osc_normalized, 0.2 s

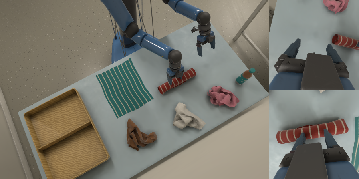R 616 -18 65, 27 0 -96, 0 -100 0, 66. L 554 252 107, 55 0 -84, 7 -100 5, 94. Base. Camera 934 -429 1318, -29 11 -95, 48 88 -4

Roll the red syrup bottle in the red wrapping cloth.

[0.084, 0.000, 0.012, 0.000, 0.000, 0.000, -0.40, 0.000, 0.000, 0.000, 0.000, 0.000, 0.000, -0.99, 0.000, 0.000, 0.000]
